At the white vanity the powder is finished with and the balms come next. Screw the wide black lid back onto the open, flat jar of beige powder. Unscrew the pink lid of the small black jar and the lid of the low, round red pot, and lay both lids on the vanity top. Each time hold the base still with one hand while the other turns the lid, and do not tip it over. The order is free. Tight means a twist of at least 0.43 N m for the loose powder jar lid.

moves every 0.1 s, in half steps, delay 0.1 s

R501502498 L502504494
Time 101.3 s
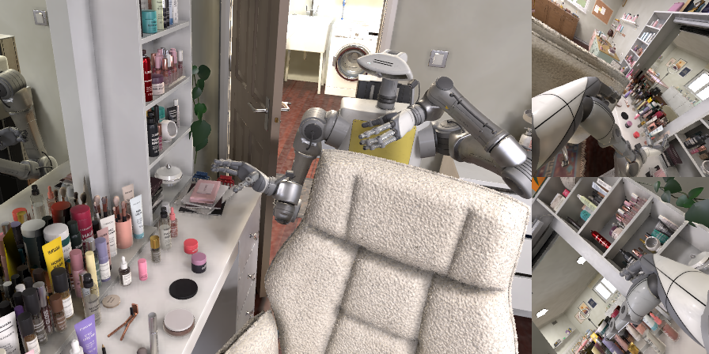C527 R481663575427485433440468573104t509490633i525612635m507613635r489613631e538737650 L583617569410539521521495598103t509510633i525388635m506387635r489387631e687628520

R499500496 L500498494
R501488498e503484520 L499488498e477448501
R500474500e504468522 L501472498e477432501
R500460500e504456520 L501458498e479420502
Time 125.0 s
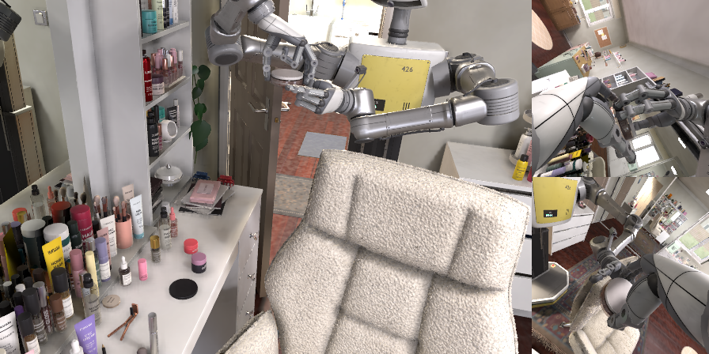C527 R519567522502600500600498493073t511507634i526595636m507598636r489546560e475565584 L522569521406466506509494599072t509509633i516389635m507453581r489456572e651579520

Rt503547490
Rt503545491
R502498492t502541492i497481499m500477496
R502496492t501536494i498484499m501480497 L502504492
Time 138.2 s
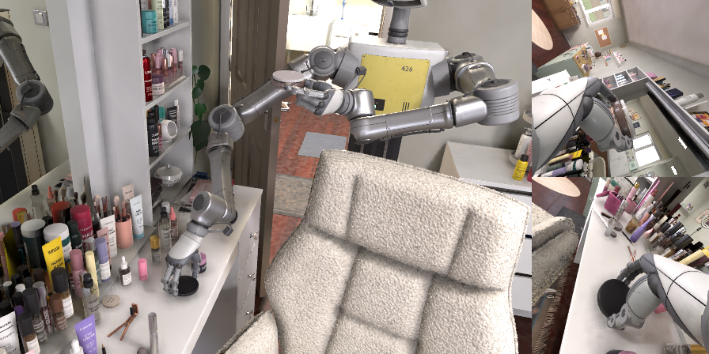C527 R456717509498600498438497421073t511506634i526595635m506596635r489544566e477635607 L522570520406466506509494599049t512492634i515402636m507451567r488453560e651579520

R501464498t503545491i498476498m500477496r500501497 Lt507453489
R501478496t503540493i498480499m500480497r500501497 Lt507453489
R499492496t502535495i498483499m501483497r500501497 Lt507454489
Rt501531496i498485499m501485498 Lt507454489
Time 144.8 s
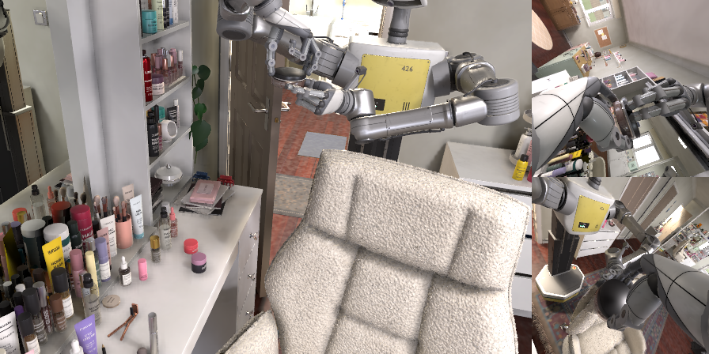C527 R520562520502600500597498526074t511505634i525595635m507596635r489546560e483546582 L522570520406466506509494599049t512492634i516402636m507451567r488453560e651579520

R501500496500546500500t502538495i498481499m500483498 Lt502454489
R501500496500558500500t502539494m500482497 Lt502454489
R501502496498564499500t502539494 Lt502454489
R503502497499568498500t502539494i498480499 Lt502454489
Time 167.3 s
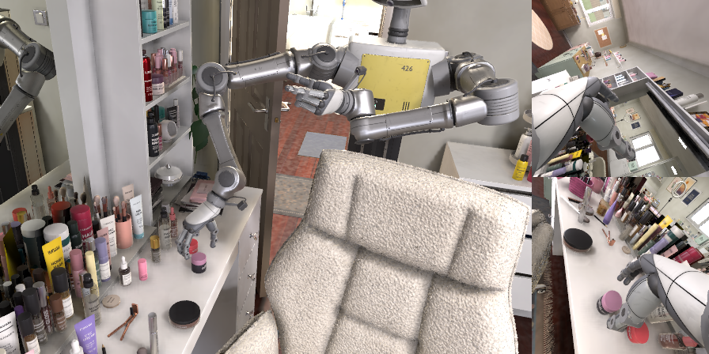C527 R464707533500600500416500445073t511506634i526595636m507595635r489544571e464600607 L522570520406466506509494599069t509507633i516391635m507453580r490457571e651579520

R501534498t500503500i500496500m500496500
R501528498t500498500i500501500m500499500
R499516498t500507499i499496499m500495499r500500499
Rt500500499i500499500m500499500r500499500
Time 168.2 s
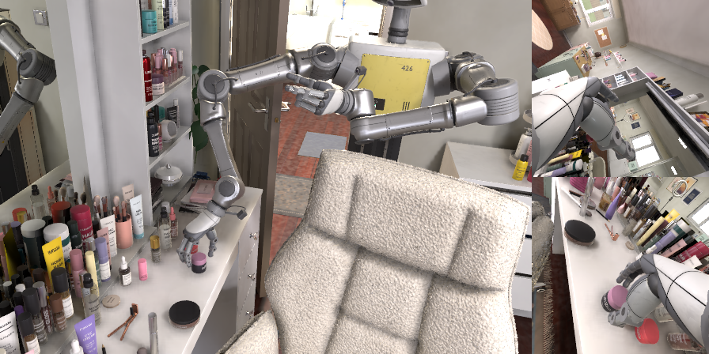C527 R464713533500600500416500445059t512513634i526589636m507588635r489543571e466605605 L522570520406466506509494599069t509507633i516391635m507453580r490457571e651579520

Rt502511500i500489500m500489500
Rt502510500i500489500m500489500
Rt502510500i500489500m500489500
Rt500497500i500494500m500501500
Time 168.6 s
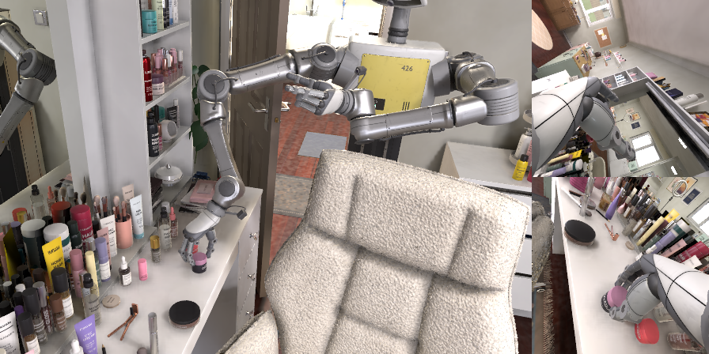C527 R464713533500600500416500445040t514522635i526577636m507578636r489544571e466605605 L522570520406466506509494599069t509507633i516391635m507453580r490457571e651579520

Rt501509498i499496499m499495498
Rt503528493i498490497m499488495r500500497
Rt505543485i498483494m499481492
R501500498t503534489i498485495m500484494r500500497
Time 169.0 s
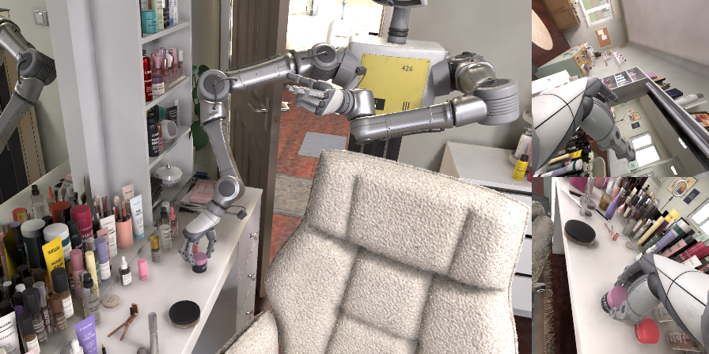C527 R464713533500600500416500445037t514522634i525575636m507577636r489544570e466605605 L522570520406466506509494599069t509507633i516391635m507453580r490457571e651579520

R501488498t503533489i498484495m500482494r500500497
R499472496t503533490r500500497
R501460496t503533490r500500497
R501452496t503533490r500501497
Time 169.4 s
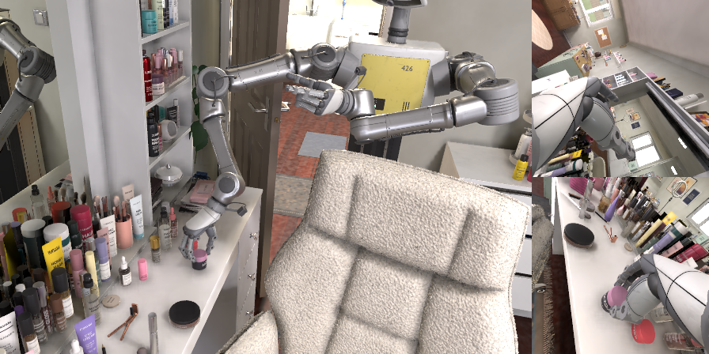C527 R464709533500600500416500445037t514523634i526574635m507577635r489544566e465603606 L522570520406466506509494599069t509507633i516391635m507453580r490457571e651579520

R501458496t503533490r500501497
R499468496t504535488i498483495r500501497
R501486498t504540486i497481495m499479493r500501497
Rt505543483i497479493m498477491
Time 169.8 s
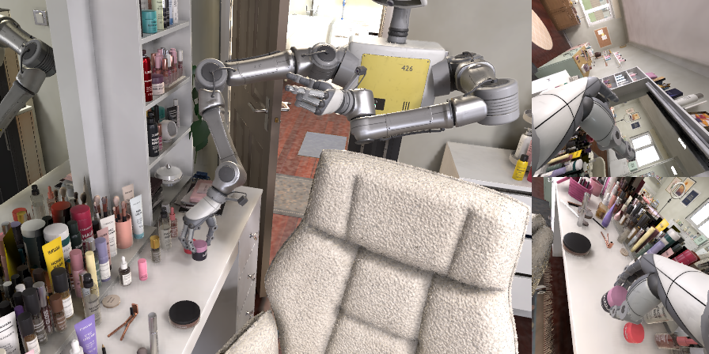C527 R464701533500600499416500445036t514523634i526574635m508577635r489545562e464597608 L522569520406466506509494599069t509507633i516391635m507453580r490457571e651579520

Rt505545482i496478493r500501498
Rt505545482
Rt505545482
Rt505544482
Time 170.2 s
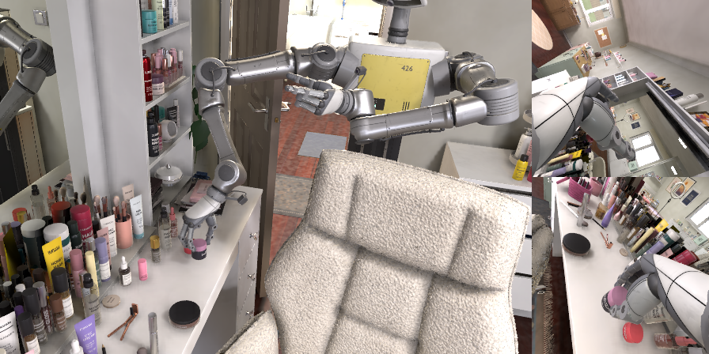C527 R464701533500600500416500445036t514524634i525574635m505577636r489546560e464597609 L522570520406466506509494599069t509507633i516391635m507453580r490457571e651579520

R501494496t505544482 Lt501496500i500504500
R501476496t505544482e489460522 Lt501493500i500507500
R499450496t505544482m500476490 Lt502490500i500509500
R501426496t504544482 Lt502490500i500510500
R501406496t504543483i498478493m501477491r500501500 Lt501494500i500505500
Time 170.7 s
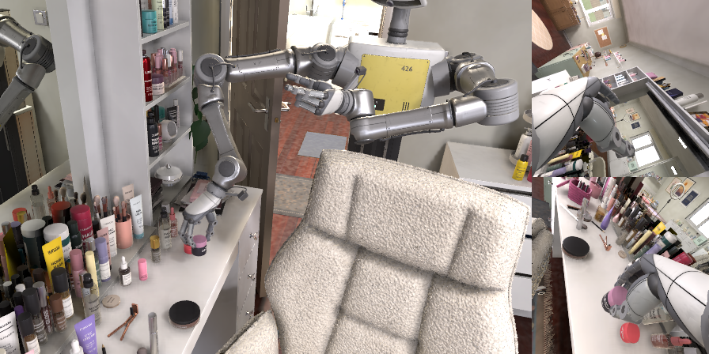C527 R464695533500600499416500445036t514524634i525574635m505577636r489546560e463592609 L522570520406466506509494599058t510500634i516398635m507453580r490457571e651579520

R504394495502498501500t504542483 Lt501495500i500505500
R504388493t504544482 Lt500492500i500506500
R505388491502498501500t504544482 Lt500499500i500501500
R505386489t504544482e496422557 Lt500499500i500501500
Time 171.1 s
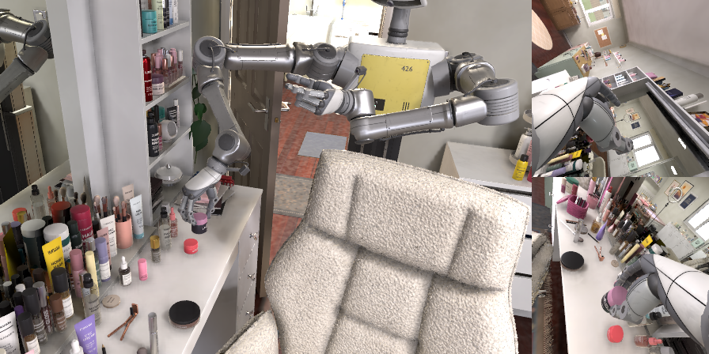C527 R465674533500600500417499445035t514524634i526573635m508577636r489547560e461580615 L522569520406466506509494599046t512492634i516406635m507453580r490457571e651579520

R508388488501496498500t504544482e501426554 Lt500502500
R508388488t504544482
R508388488502496501500t504544482
R508386486502496501500t504544482
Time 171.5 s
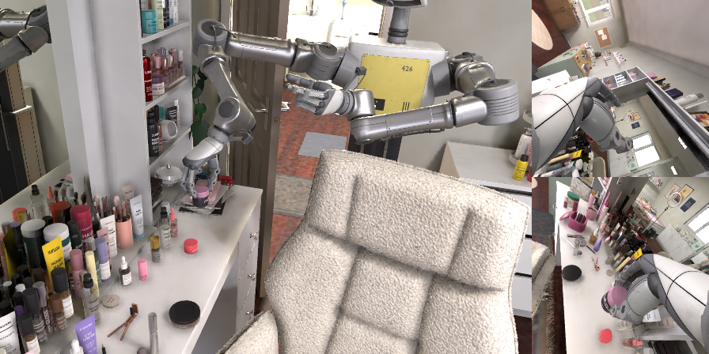C527 R466651531500600499418500443035t514524634i526573635m508577636r489547560e462568620 L522570520406466506509494599046t512492634i516406635m507453580r490457571e651579520

R510388486502496501500t504544482m498476490
R508388488500496500500t504544482
R508388488500496500500t504544482
R508388488502496501500t504544482
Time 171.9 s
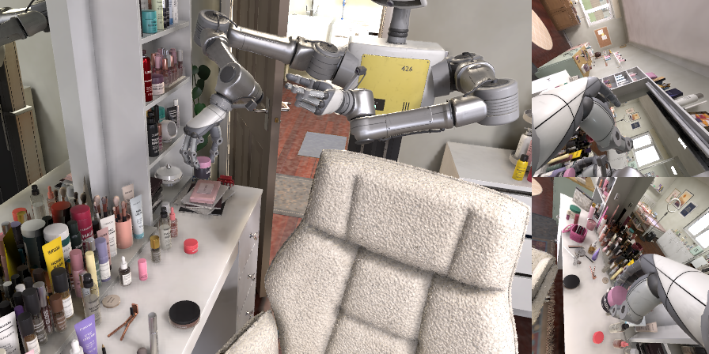C527 R468627529500600500420500441035t514524634i526573635m508577636r489547560e463561624 L522570520406466506509494599046t512492634i516406635m507453580r490457571e651579520

R508386486502496501500t504544482
R511386484502496501500t504544482e507462531
R513388485500496500500t504544482
R519390485500496500500t504544482
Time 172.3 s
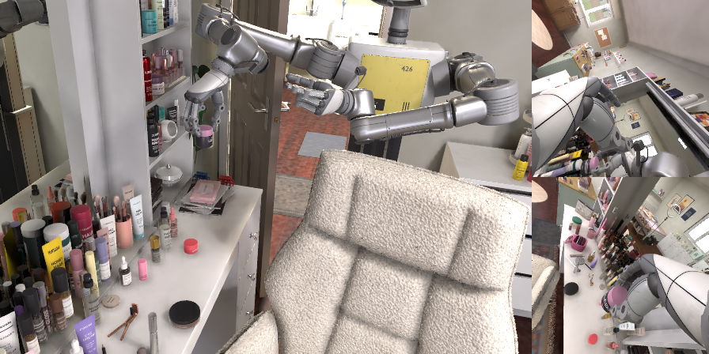C527 R469603527500600500421500438035t514524634i526573635m507577636r489547560e464555624 L522570520406466506509494599046t512492634i516406635m507453580r490457571e651579520

R529394486500496500500t504544482
R542396485502496501500t504544482
R559406484502494501500t504544482
R576418483500494500500t504544482
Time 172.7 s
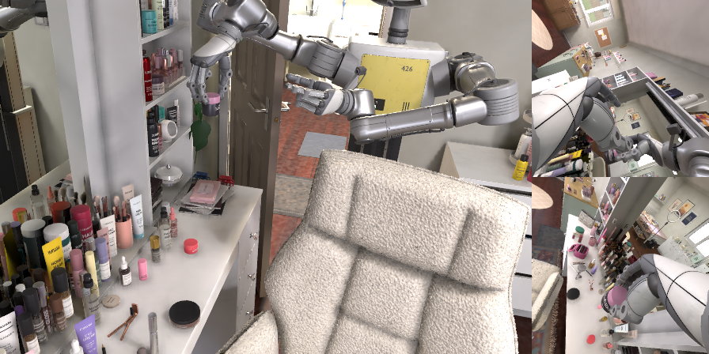C527 R475580525500600500423500436035t514524634i526573635m507577636r489547560e466550619 L522570520406466506509494599046t512492634i516406635m507453580r490457571e651579520

R591434483500496500500t504544482e517464484
R601448484500496500500t504544482e520462481
R605464485502496501500t504544482
R600478486502496501500t504544482
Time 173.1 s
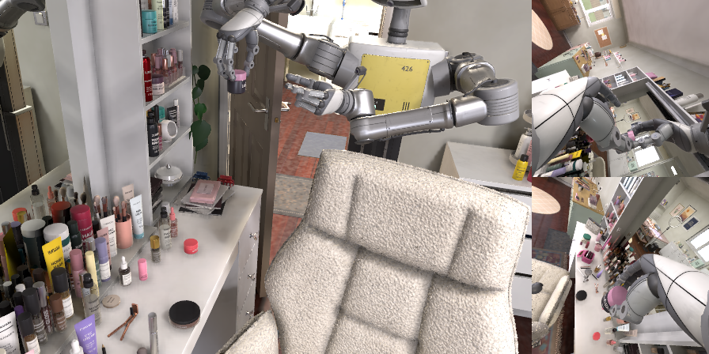C527 R492565522500600500426500433035t514524634i526573635m507577636r489547560e471544610 L522570520406466506509494599046t512492634i516406635m507453580r490457571e651579520

R585490488t504544482
R571496492501498498500t504544482
R561500493t504544482
R556502494t504543483m499477491
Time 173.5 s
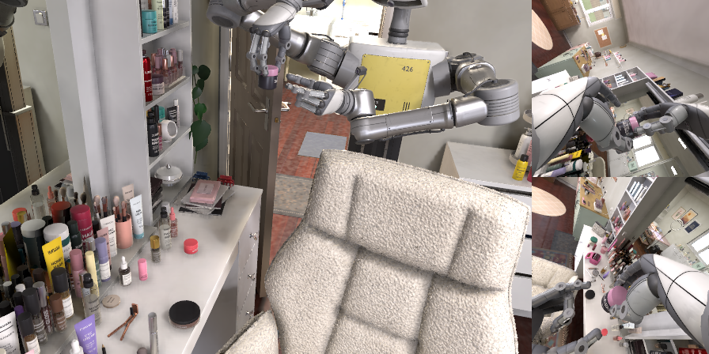C527 R510562521500600500427500432035t514524634i526573635m507577636r489547560e476541600 L522570520406466506509494599046t512492634i516406635m507453580r490457571e651579520

R550502492t503535488i497483495m499481493e512474503
R540500493t502532490i497485496m499483494e509472513
R523500494t502532490e500480521
Rt502533490e495488525
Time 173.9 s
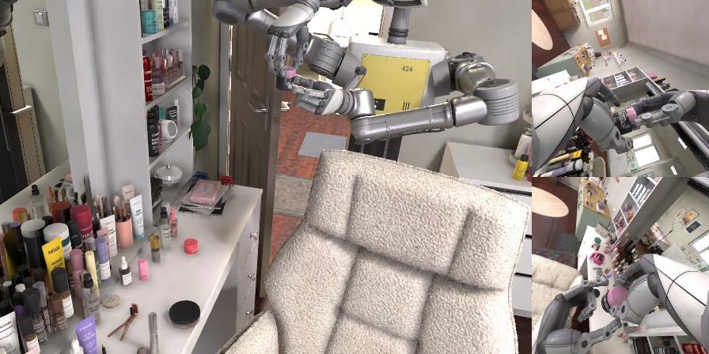C527 R520562520500600500427500432036t514523634i526574635m507577636r489547560e480537596 L522569520406466506509494599046t512492634i516406635m507453580r490457571e651579520

Rt502533490
Rt502533490
Rt502533490
Rt502533490
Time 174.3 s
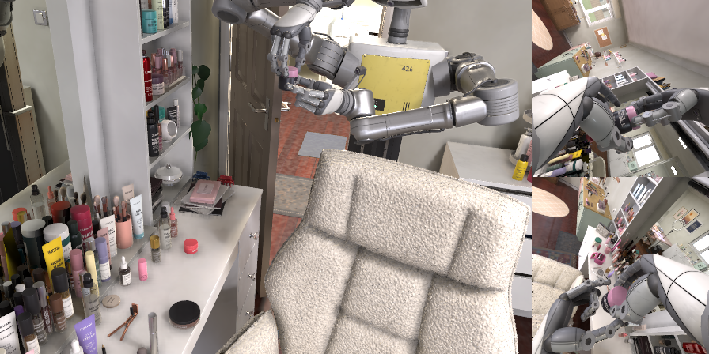C527 R520562520500600500427500432036t514523634i526574635m507577636r489547560e480537596 L522570520406466506509494599046t512492634i516406635m507453580r490457571e651579520

R506498493t502533490
Rt502533490
R504500493t502533490
Rt502533490
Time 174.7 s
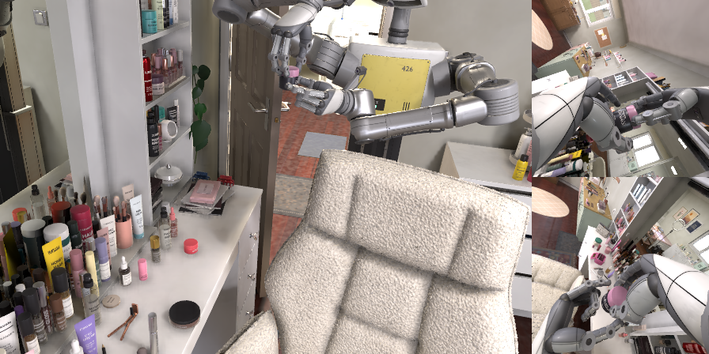C527 R521562520500600500427500432036t514523634i526574635m507577636r489547560e480537595 L522569520406466506509494599046t512492634i516406635m507453580r490457571e651579520

Rt502533490
Rt502533490
Rt502533490 Lt501497500i500504500
Rt502533490 Lt501494500i500507500
Rt502533490 Lt502490500i500510500
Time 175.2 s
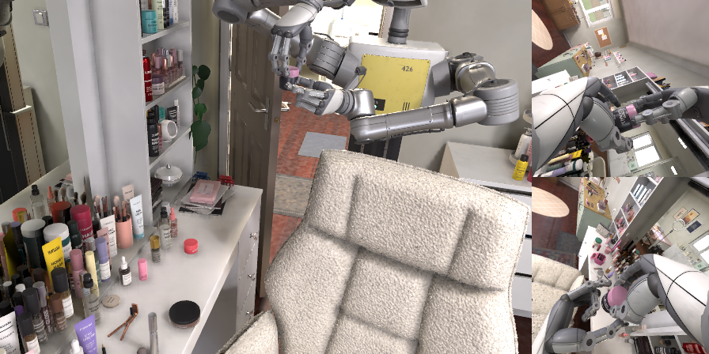C527 R521562520500600500427500432036t514523634i526574635m507577636r489547560e480537595 L522570520406466506509494599044t512491634i516408635m507453580r490457571e651579520

Rt502533490 Lt502489500i500511500
Rt502533490 Lt502491500i500511500
Rt502533490 Lt501492501i500511500
Rt502533490 Lt501493501i500502500
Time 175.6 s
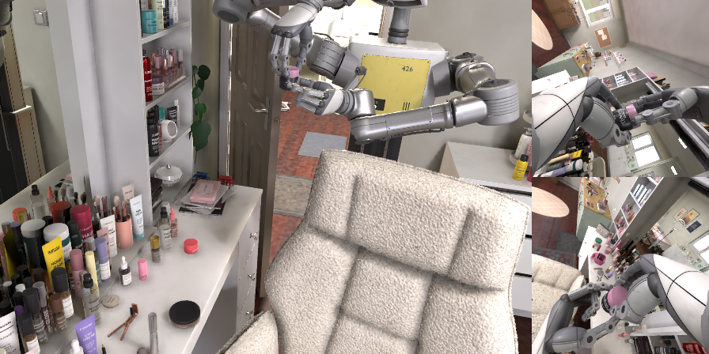C527 R521562520500600500427500432036t514523634i526573635m507577636r489547560e480537595 L522570520406466506509494599026t514479634i516420636m507453580r490457571e651579520

Rt502533490 Lt500496499i501509498
Rt502533490 Lt501479494i503526492m500500497r500499498
Rt503537487i498483494m499481493 Lt503464487i506541484r500500497
Rt503541485i497481494m499479492 Lt504460485i507542482m500500496
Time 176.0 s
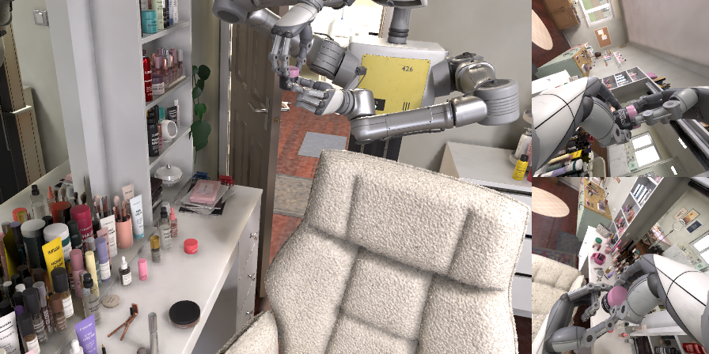C527 R521562520500600500427500432036t514523634i526573636m507577636r489547560e480537595 L522570520406466506509494599024t514478634i516422635m507453578r490456570e651579520

Rt504545482i497479493m499477491 Lt504458484i507544481m500500497r500500497
Rt504545482 Lt504458484i508544481m500500497r500500497
Rt504545482 Lt504458484m500500497r500500497
Rt504545482 Lt504459484m500500497r500500497
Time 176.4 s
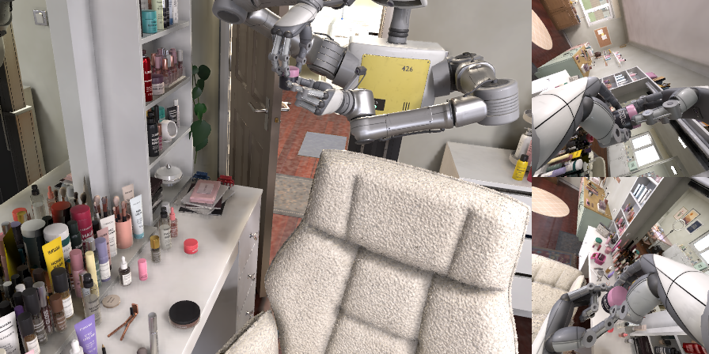C527 R521562520500600500427500431035t514523634i526573635m508577636r489547560e480537595 L522570520406466506509494599022t514476634i517422635m507453574r490456566e651579520

R501500496500498500500t504545482 Lt504459484m500500497r500499497
R501500496500494500500t504545482 Lt504459484m500500497r500499497
R501502496500488500500t503541485i497481494m498479492 Lt504459484m500500497
R501502496499480502500t504543483i497480493m498478491 Lt504459484m500499497r499499498
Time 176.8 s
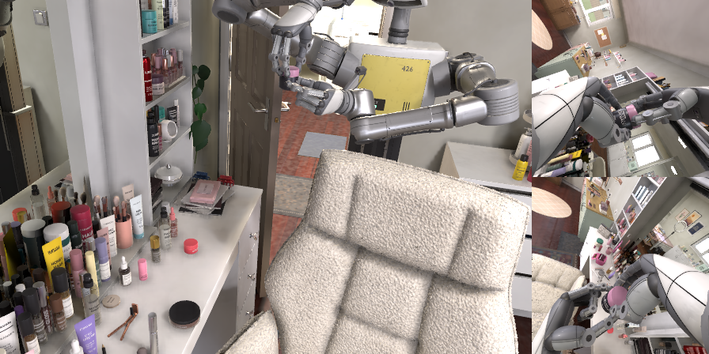C527 R521562520500600500429500429035t514523634i526573635m508577636r489547560e480537595 L522569520406466506509494599022t514477634i516423635m507453571r490456562e651579520

R504500495500468500500t504545482i497479493m499477491 Lt504459484
R503500497500458500500t504545482 Lt504458484r499499499
R501502496500448500500t504545482 Lt504458483m500499499r500498499
R501502496498440499500t504545482 Lt504458483
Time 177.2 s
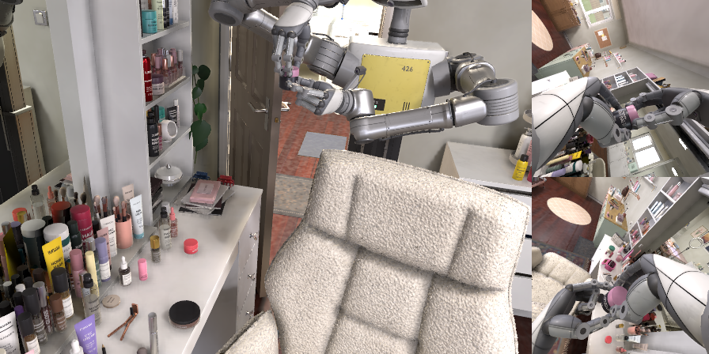C527 R521562520500600500447500415035t514523634i526573635m507577636r489547560e477539599 L522569520406466505508494600023t514477634i516423635m507452568r489455561e651579520

R501500496498430499500t504545482 Lt504458483
R501500496500420500500t504545482 Lt503459484
R501500496500414500500t504545482e475510563 Lt503459484
R501500496499412498500t504545482 Lt503459484
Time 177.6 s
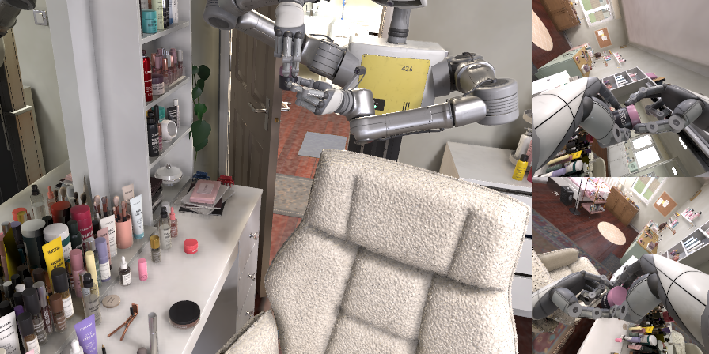C527 R521562520499600501495501400035t514523634i527572635m508576636r489547560e473543606 L522569520406466506508494600023t514476634i516422635m507451568r489453560e651579520

R501500496499412498500t504545482 Lt503459484
R502500494498412499500t504545482 Lt503459484
R502500494500412500500t504545482 Lt503459484
R502500494501412498500t504545482 Lt503459484
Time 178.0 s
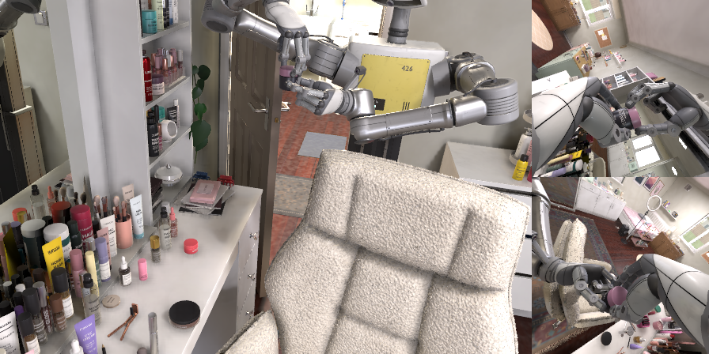C527 R521562520499600500554500416035t514523634i527572635m508576636r489547560e471546608 L522569520406466506508494599023t514476634i516422635m507451568r489453560e651579520

R500500494501412498500t504545482e506502481 Lt503459484
R500500494500414500500t504545482 Lt503459484
R502500494500420500500t504545482 Lt503459484
R502500494500426500500t504545482 Lt503459484
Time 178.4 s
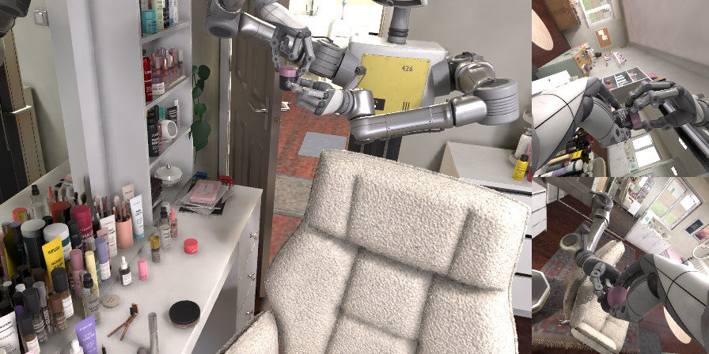C527 R520562521500600500592500461035t514523634i527573635m508577636r489547560e473548598 L522570520406466506508494599023t514476634i516422635m507451568r489453560e651579520

R502500492500436500500t505545482 Lt503459484
R502500492502444501500t505545482 Lt503459484
R502500494502454501500t505545482 Lt503459484
R502500494500464500500t505545482e505492497 Lt503459484
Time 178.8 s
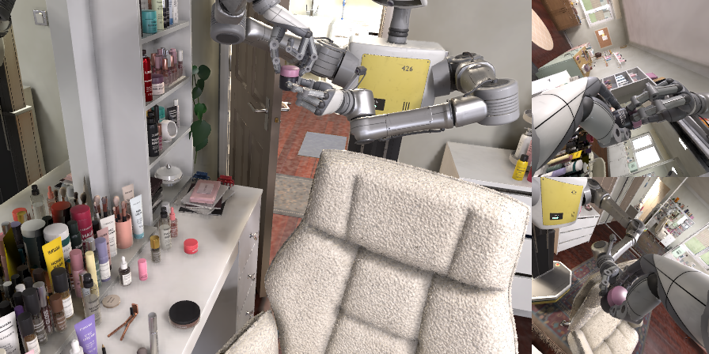C527 R520561521500600500600500504035t514523634i527573635m508577636r489547560e478550587 L522570520406466506508494599023t514476634i516422635m507451568r489453560e651579520

R502500494500474500500t505545482 Lt503459484
R502500494500482500500t505545482 Lt503459484
Rt505545482 Lt503459484
R502502492500496500500t505545481m498477490 Lt503459484
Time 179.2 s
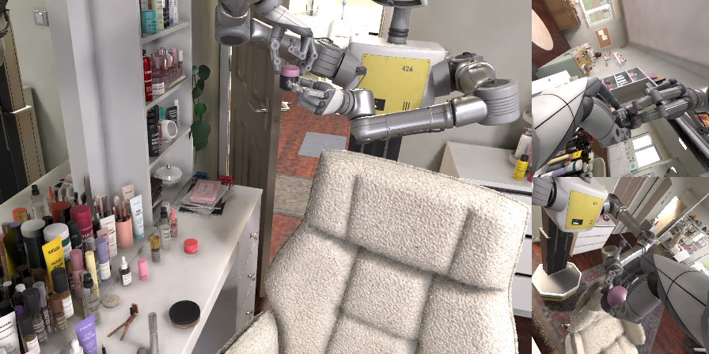C527 R520561521500600500598500520035t514524634i527573635m508577636r489547560e481550582 L522569520406466506508494599023t514476634i516422635m507451568r489453560e651579520

Rt505545481 Lt502459484
Rt505545482 Lt502459484
R502500492t504543484m499478491 Lt502459484
Rt502522495i498490498m500489497 Lt502459484
Rt500500499i500500501m500499500 Lt502459484
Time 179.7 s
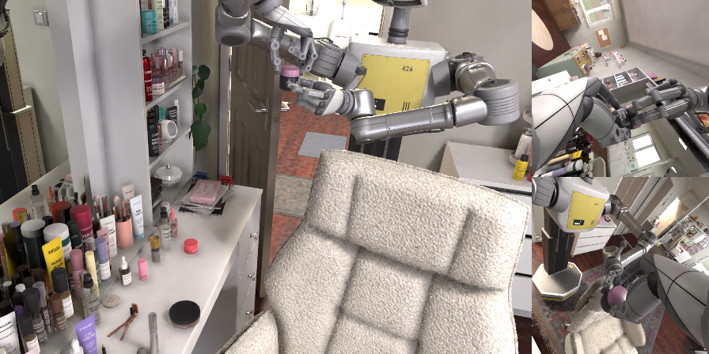C527 R520561521500600500598500521035t514524634i527573635m507577636r489547560e482550581 L522570520406466506508494599023t514476634i516422635m507451568r489453560e651579520

Rt500499500i500501500m500501500 Lt502459484
Lt502459484
Ri500500499m500500499 Lt502459484
Rt500500499i500501500m500501500 Lt502459484
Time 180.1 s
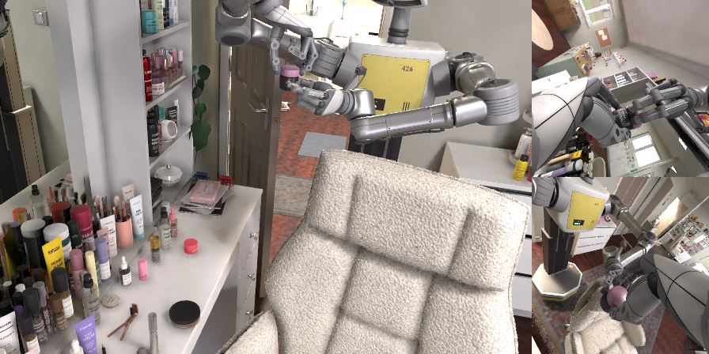C527 R520561521500600500598500521040t514521634i527575636m508579636r489547560e482550581 L522570520406466506508494599023t514476634i516422635m507451568r489453560e651579520

Rt499496499i500505499m499505499r500499501 Lt502459484
Rt499494499i499510499m499508499r500498505 Lt502459484
Rt499492500i498514499m499510499r500497507 Lt502459484
Ri498510501r500497507 Lt502459484
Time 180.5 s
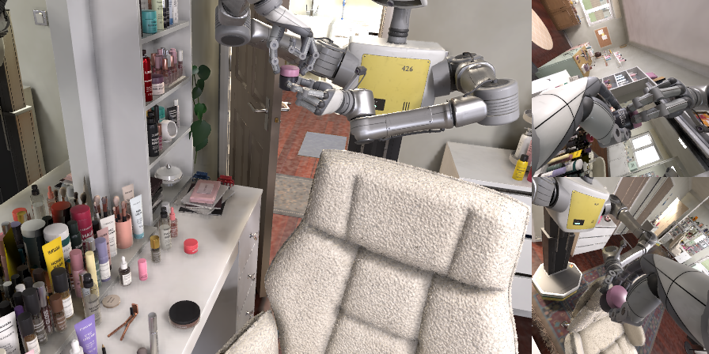C527 R520561520500600499598500521048t513518633i527580635m507583635r489546561e482550581 L522570520406466506509494599023t514476634i516422635m507451568r489453560e651579520

Ri499504501m500502500r500499506 Lt502459484
Rt500500501r500500504 Lt502459484
R502500494502506501500r500500503 Lt501459484
R502500494502516501500 Lt501459484
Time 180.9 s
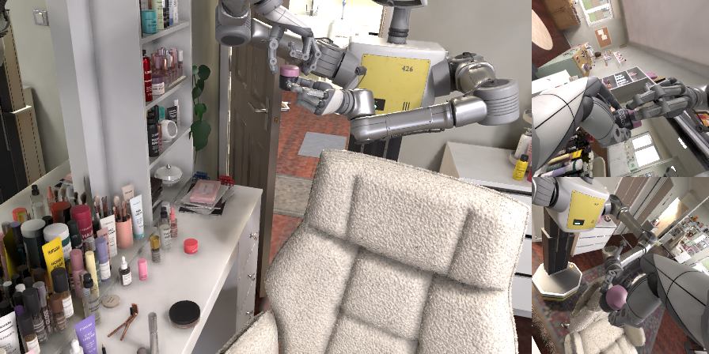C527 R520561520500600500598500521061t512512634i526589636m507589635r489544570e482550581 L522570520406466506509494599023t514476634i516422635m507451568r489453560e651579520

R502500494500536500500 Lt501459484
R501498496500558500500e455486583 Lt501459484
R501498498500578500500 Lt501459484
R503498497498594499500 Lt501459484
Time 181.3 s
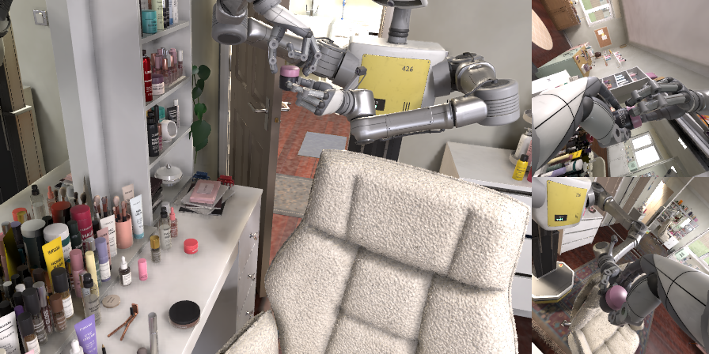C527 R520561520500600501600500497059t512513634i526589636m507589635r489543571e478550587 L522570520406466506509494599023t514476634i516422635m507451568r489453560e651579520

R504500495498602499500e457476619 Lt501459484
R504500495498606499500 Lt501459484
R504500495498606499500 Lt501459484
R506502493498606499500 Lt501459484
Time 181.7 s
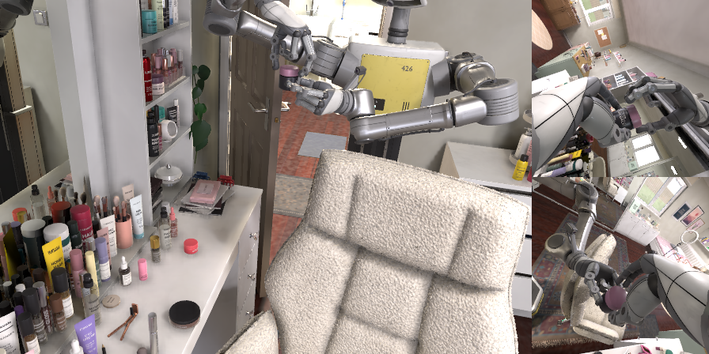C527 R520561520499600501575501433059t512513634i526589636m507589635r489543571e472546603 L522569520406466506509494599023t514476634i516422635m507451568r489453560e651579520

R504502493498604499500 Lt501459484
R504502493498604499500 Lt501459484
R502502492498606501500e509470511 Lt501459484
R504500493498606501500e519464493 Lt500459484
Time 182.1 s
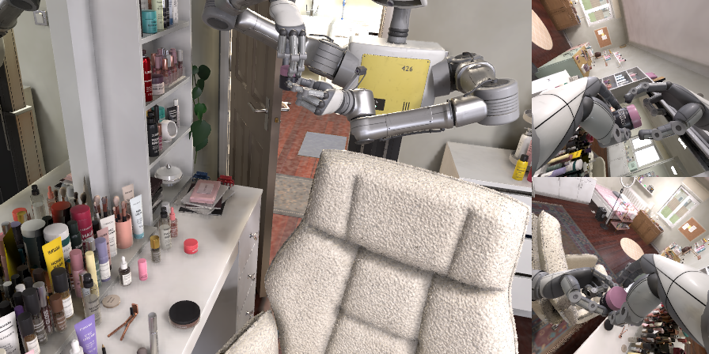C527 R521561520500600501510501401059t512513634i526589636m507589635r489543571e472543608 L522570520406466506509494599023t514476634i516422635m507451568r489453560e651579520

R504500495498598501500e525464480 Lt500459484
R502500494499588502500 Lt500459483
R502500494501568502500 Lt500459483
R502500494501546502500 Lt500459483
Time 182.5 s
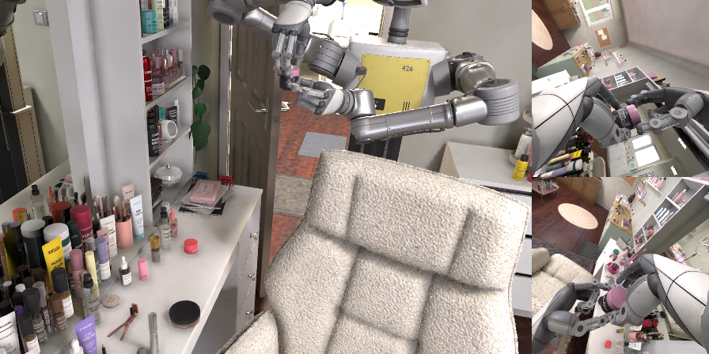C527 R521561520501600500444500417059t512513634i526589636m507589635r489543571e477538600 L522569520406466506509494599023t514477634i516422635m507451568r489453560e651579520

R501502496501524502500 Lt500459484
R501502496500510500500 Lt500459484
Lt500459484
Lt500459484
